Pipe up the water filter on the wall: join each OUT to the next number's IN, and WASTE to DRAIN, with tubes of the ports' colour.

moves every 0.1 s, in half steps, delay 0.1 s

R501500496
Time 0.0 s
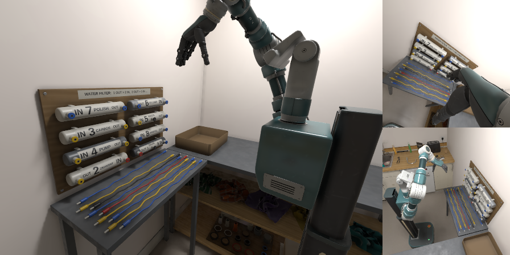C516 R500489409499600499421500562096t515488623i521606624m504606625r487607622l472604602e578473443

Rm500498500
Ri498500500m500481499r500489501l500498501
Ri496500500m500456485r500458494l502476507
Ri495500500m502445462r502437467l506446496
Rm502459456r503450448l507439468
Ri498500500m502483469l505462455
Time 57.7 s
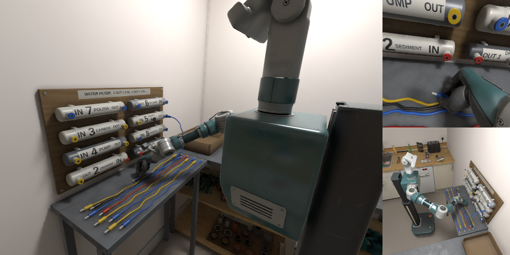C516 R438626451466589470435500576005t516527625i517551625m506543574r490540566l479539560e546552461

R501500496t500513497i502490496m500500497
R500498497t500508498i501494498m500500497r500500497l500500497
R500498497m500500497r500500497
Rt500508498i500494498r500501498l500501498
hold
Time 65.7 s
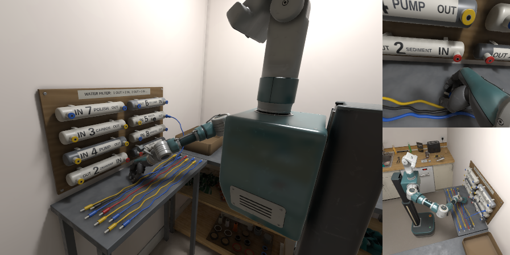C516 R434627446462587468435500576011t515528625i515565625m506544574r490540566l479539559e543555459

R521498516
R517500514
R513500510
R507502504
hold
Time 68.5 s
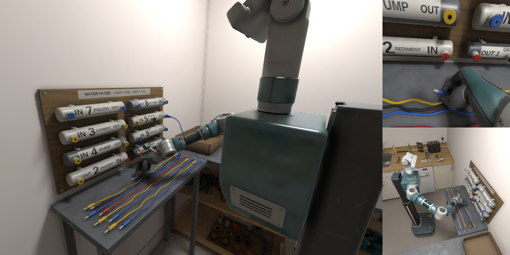C516 R439626451461587468437500578002t515535624i516559625m506544565r490541558l479540553e549555461

Ri502487496l500501499
R500496497t501513496r500501499
R500492497
R501488499
R501482499500502500500e500486503
R501476499m500500499r500501499e501480504
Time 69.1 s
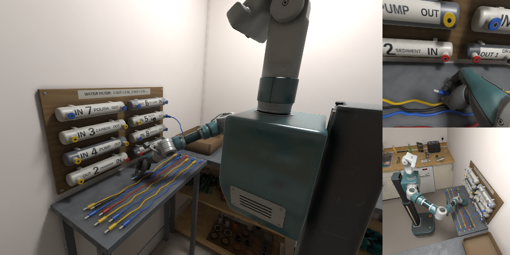C516 R439624451461587468437500578002t515535625i516558626m506545563r490542557l478542551e549554461

R501470499500504500500
R503468500500508500500
R507462504500512500500
R508462509499512499500
R511458512499512499500
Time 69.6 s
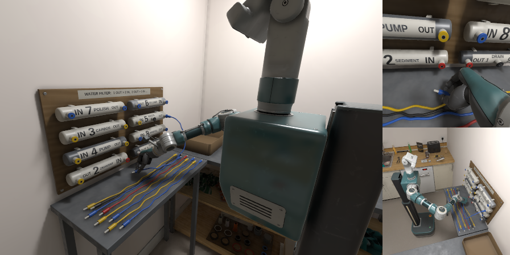C516 R440616452459586471443501582002t515535625i516558626m506545563r490543556l478542551e550550462

R512454516499514499500
R517452520499516499500e514474506
R517450523499514499500e514470506
R517448523499514499500e517470506
R518448524499514499500
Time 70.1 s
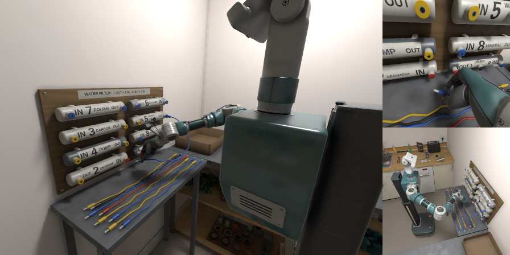C516 R444602459456586476456503590002t515535625i516558626m506545563r490543556l478542551e555542464

R518448524497514500500
R518450524497514500500
R519450526499514499500
R518450524499514499500
R518448524499514499500
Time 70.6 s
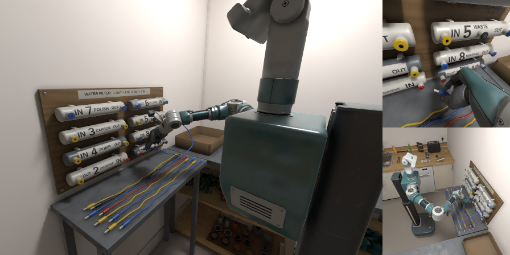C516 R449588466453586480468505595002t515535625i516558626m506545563r490543556l478542551e561537465

R518450524499514499500e518476502
R518450527499514499500e511474500
R518450527499514501500e514478500
R516450526499514501500
R516450526500514500500
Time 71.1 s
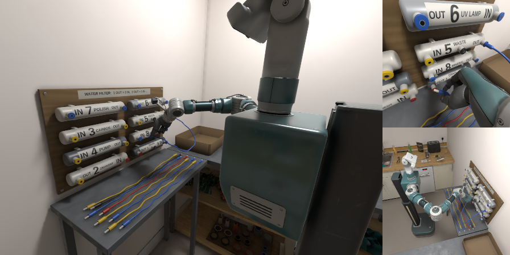C516 R453577473451586484480507598002t515535625i516558626m506545563r490543556l478542551e564532465

R516448526500516500500
R516450529500516500500
R516450529500516503500
R515450527501516501500
R516450526501516501500
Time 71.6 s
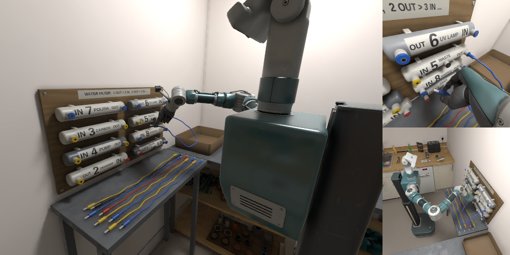C516 R458562483448585492496507600002t515535625i516558626m506545563r490543556l478542551e567527465

R515450527501516501500e503478497
R516452529500518500500
R516452529501518501500
R518454530501520501500
R519456531501520501500
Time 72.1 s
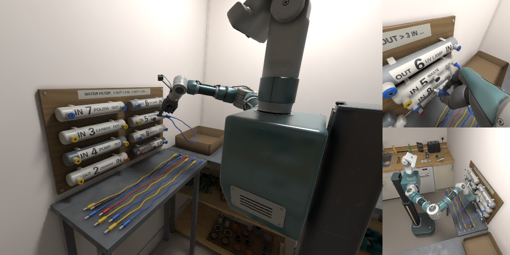C516 R462551490446584500510507599002t515535625i516558626m506545563r490543556l478542551e567523464

R519458534501520501500
R521462536501520501500
R523466539501520501500
R528468540500520500500e500486497
R530476543500520500500e503488497
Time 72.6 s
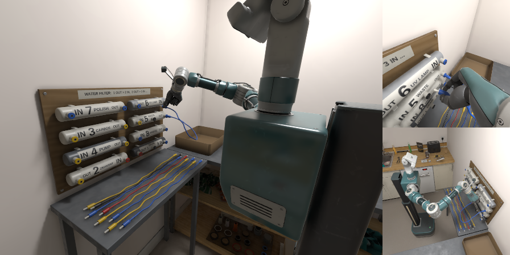C516 R468541501446583510528507596002t515535625i516558626m506545563r490543556l478542551e567519464

R530484543500520500500e501492499
R530492543500520500500
R528496540499518499500
R525502537499516499500
R521504533499514499500
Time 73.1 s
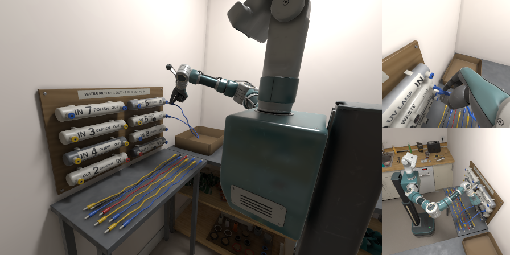C516 R476538514449584518545508589002t515535625i516558626m506545563r490543556l478542551e567517463

R515506530499512499500
R508504526500512500500t502513496
R497502520500510500500
R486500514500506500500
R483498508500504500500
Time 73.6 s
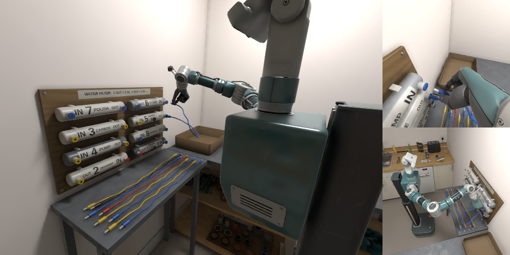C516 R478540522451584522554509584002t516535625i516558626m506545563r490543556l478542551e565518463

R486498505
R493498501
hold
hold
hold
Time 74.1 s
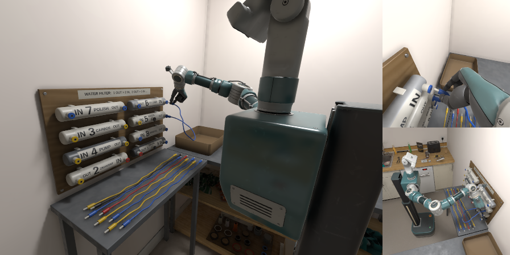C516 R475540523452584523555509583002t517535625i516558626m506545563r490543556l478542551e560518463

hold
hold
R500498494
hold
hold
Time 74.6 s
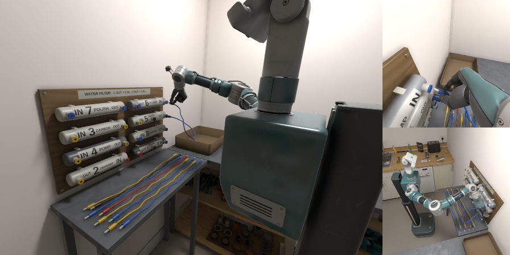C516 R475540523451584523555509583002t517535625i516558626m506545563r490543556l478542551e560518463

hold
R497498497500492500500
R496500499501484501500
R497500500501486501500t499513495
R499498501
R494496500
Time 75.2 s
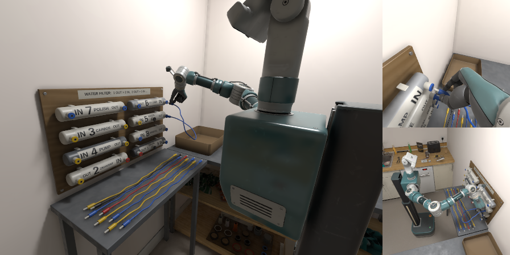C516 R475540524449584519548509587002t516535624i516558626m506545563r490543556l478542551e562519463

R493498498
R496498499
R499496499e493494498
R499494499e494492497
hold
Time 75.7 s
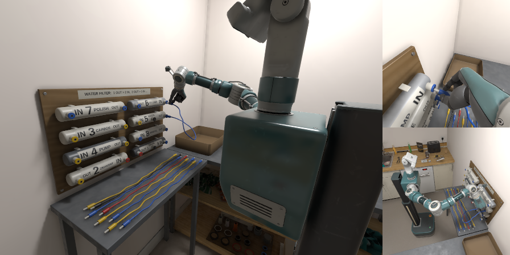C516 R473540524449584519548509587002t516535624i516558626m506545563r490543556l478542551e561517463

R499494496
R497492497
hold
R499496496t502513496i503485494
Rt502516495i503482493
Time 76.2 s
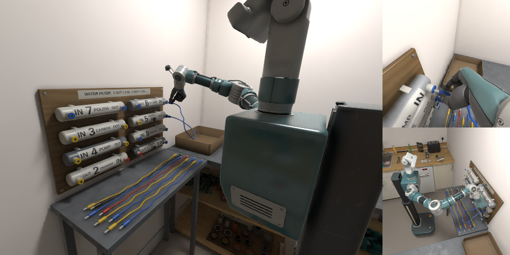C516 R473539525449584519548509587001t515536624i516558626m506545563r490543556l478542551e560517463

Rt503519493i504480491
Rt502522492i504478490
Rt503524490i504475488
Rt503527489i502473487
Rt504527489
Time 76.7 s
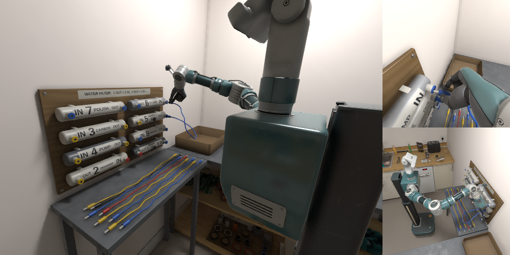C516 R473539525449584519548509587001t515536624i518557625m506545563r490543556l478542551e560517463

Ri504474487
hold
hold
hold
R501498496
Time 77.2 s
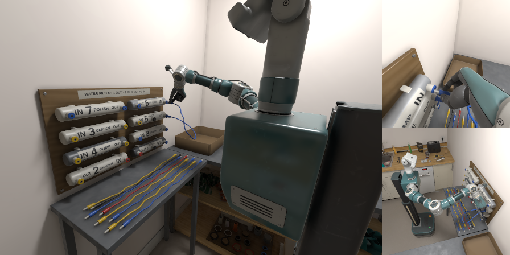C516 R473539524449584519548509587000t514536624i516558625m506545562r490543556l478542551e560517463

hold
R503498494t506526489
Rt505518493i503481492l500500499
R506498494t504516494i503484493
R507498493t502512496i502488495
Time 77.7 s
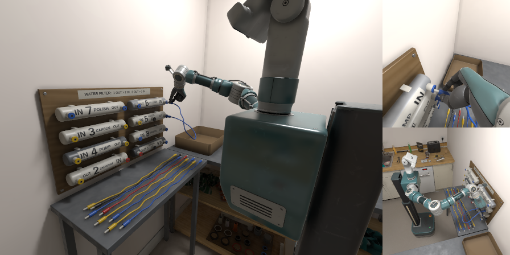C516 R473539524449584519548509588001t516536624i516558625m506545562r490543556l478542551e561517463

Rt500512496
R504498496
hold
hold
hold
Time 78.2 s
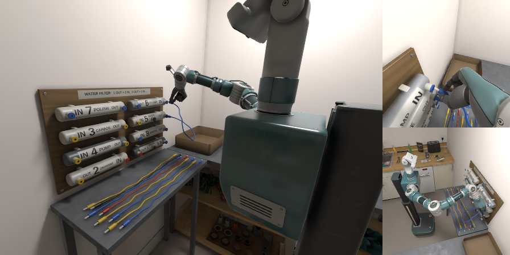C516 R474539524449584519548509587001t518536624i516558625m506545562r490543556l478542550e562517463

hold
R501506496504490507500
R501512496507482513500
R501510499505486509500t499513496i502485495
R497502500t498512496i502487495
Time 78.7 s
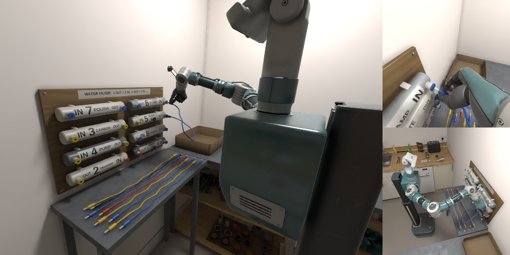C516 R474540524444581518542508591001t518536624i516558625m506545562r490543556l478542550e566520464

R493498498
R494498497
R499496499
R501492499
R500492497
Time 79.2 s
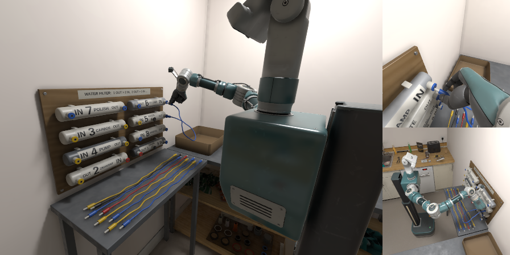C516 R473540524443580518539508592001t516535624i516558625m506545562r490543556l478542550e566520464

R499492496
hold
hold
hold
hold
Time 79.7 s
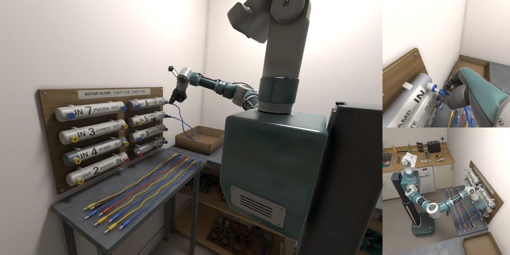C516 R473539524443580518539508592001t516535624i516558625m506545562r490543556l478542550e566520464

hold
hold
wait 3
R499498499
hold
R497498497t501514496i502486495
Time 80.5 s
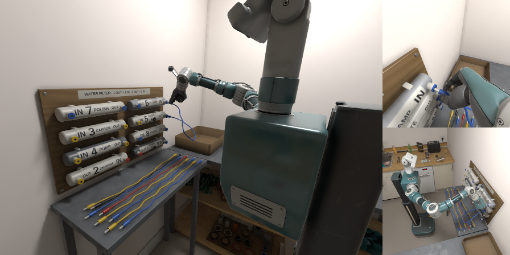C516 R473539524443580518539508592001t516535624i516558625m506545562r490543556l478542550e566520464

Rt502516494i503483493
Rt502519493i503480492
Rt502522491i504478490
Rt503524490i505475489
Rt503527489i505473487
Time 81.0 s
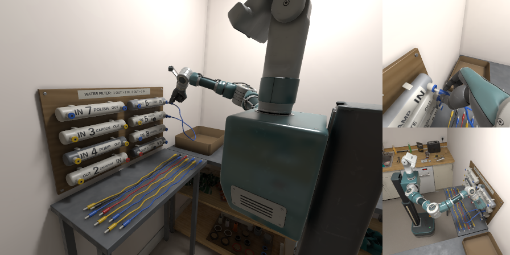C516 R473539525443580518540508592001t515536624i516558625m506545562r490543556l478542550e566520464

Rt503526489i505473487
hold
hold
hold
R499498496
hold
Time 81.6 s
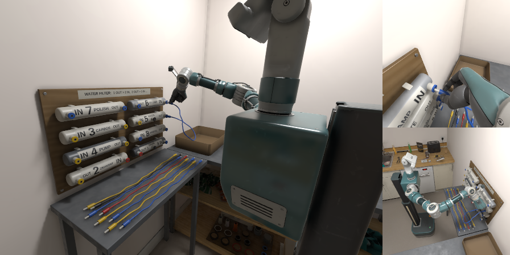C516 R473539525443580518540508592000t515536624i516558625m506545562r490543556l478542550e566520464

R500498494
R503498494
R504498493
R506498494t503520492i504479491
R509498495t501512496i502488495
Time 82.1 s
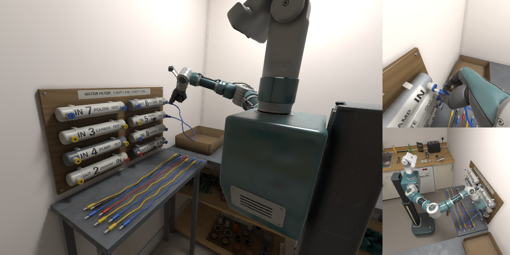C516 R473539524443580518539508592000t515536624i516557625m506545562r490543556l478542550e566520464

R509498495
R506498494t501512496i502488496
hold
hold
hold
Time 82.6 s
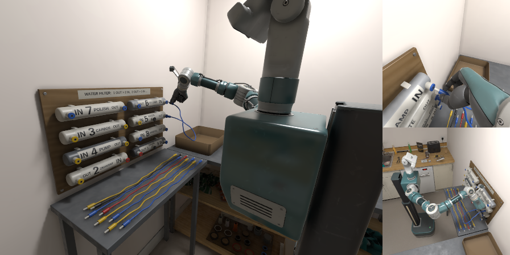C516 R475539524443580518539508592001t516536624i516558625m506545562r490543556l478542550e568520464

R500502494504502507500
R500506494507502513500
R500506497
R497500500503500503500
R493498498501500501500
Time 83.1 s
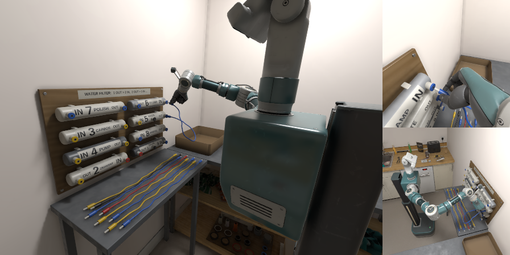C516 R475540524439576521540507591001t516536624i516558625m506545562r490543556l478542550e570522464

R494498497
R499496499
R500494497
R500492497
R500492497t499511496i502486495
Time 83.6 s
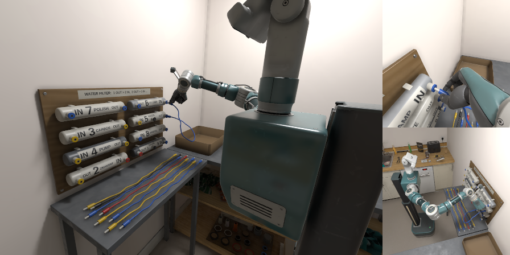C516 R473540524438576521540507591001t516536624i516558625m506545562r490543556l478542550e569522464

hold
hold
hold
hold
R496496499
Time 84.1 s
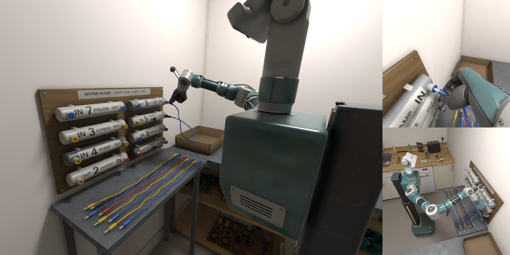C516 R473539524438576521540507591001t516535624i516558625m506545562r490543556l478542550e569521464

R493496501
R491496503t501513496
R487498504t503516495i503484494
R483498503t505518494i503481492
R487500501t504516494i503484493
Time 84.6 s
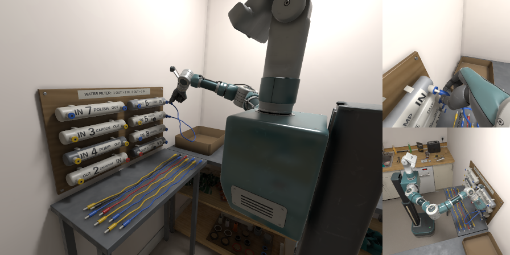C516 R472539526438576521540507591000t515539623i517553624m506545562r490543556l478542550e566521464

R493498501t501509497i501494498
R496498501t501511496i501492497
Rt500499502i500502503m500498512r500497510l501498509
Rt500500502
Rt500501501i500498501
